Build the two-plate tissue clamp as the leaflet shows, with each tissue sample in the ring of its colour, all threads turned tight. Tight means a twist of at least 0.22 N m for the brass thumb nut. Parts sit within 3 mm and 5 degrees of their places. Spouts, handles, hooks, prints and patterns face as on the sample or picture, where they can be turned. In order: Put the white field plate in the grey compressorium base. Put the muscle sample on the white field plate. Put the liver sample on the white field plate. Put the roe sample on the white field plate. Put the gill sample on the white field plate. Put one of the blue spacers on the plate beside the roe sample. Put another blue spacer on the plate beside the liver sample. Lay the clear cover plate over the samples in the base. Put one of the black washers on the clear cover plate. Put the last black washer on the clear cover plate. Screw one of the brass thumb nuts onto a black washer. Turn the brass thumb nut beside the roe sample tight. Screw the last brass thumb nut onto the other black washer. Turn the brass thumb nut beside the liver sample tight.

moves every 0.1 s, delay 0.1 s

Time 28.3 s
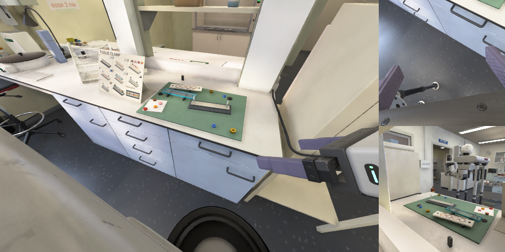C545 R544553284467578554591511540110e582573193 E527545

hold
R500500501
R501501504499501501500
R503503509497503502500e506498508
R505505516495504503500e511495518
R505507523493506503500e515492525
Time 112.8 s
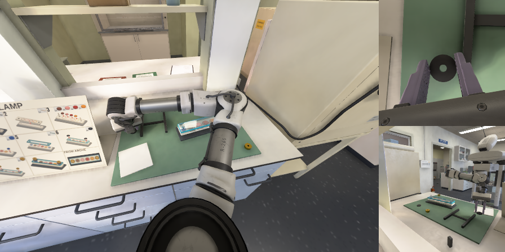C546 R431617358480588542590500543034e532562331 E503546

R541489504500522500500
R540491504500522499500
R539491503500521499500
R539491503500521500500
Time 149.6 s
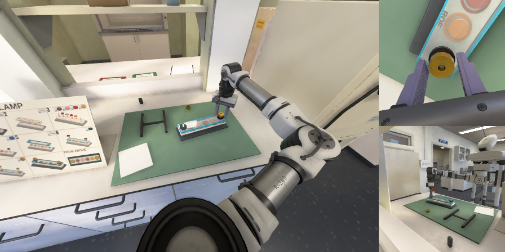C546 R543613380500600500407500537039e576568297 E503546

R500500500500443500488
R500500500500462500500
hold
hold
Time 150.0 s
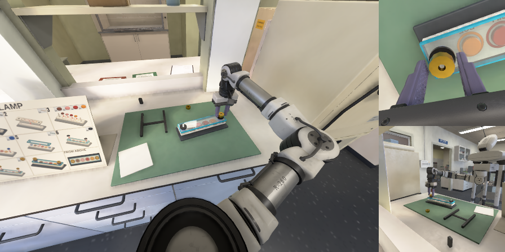C546 R543612380500600500403500474039e577569297 E503546

R500500500500500500500
hold
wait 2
R500500500500524500490
R500500500500549500490e500501500
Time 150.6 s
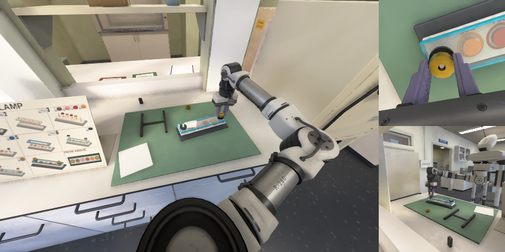C546 R543612380500600500404500473029e577569297 E503546

R500500500500563500490
R500500500500563500500
R500500500500563500500
R500500500500563500500
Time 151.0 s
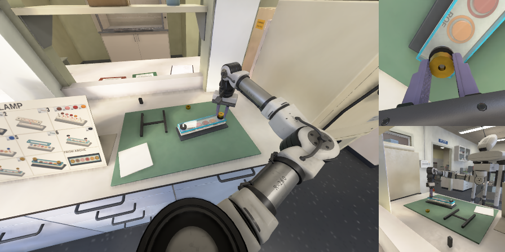C546 R543612380500600500411500546029e576569298 E503546

R500500500500563500500
R500500500500564500500
R500500500500564500500
R500500500500563499500
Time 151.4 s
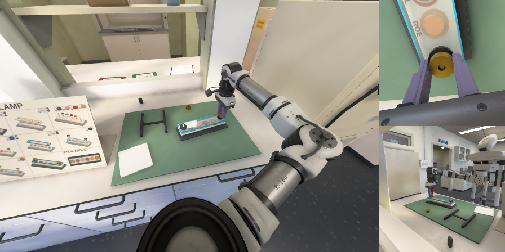C546 R543612380500600500478500598029e576567297 E503546

R501500500500563499500
R501500500500563499500
R501500500500564499500
R500500500500564499500
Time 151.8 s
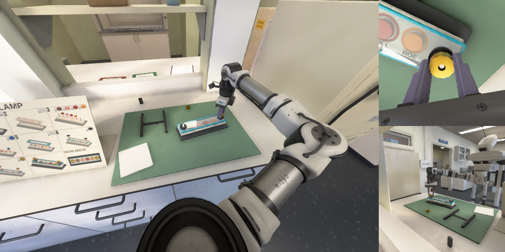C546 R543613380500600500551500586029e576564297 E503546

R500500500500563499500
R500500500500563499500
R500500500500563499500
R500500499500563499500
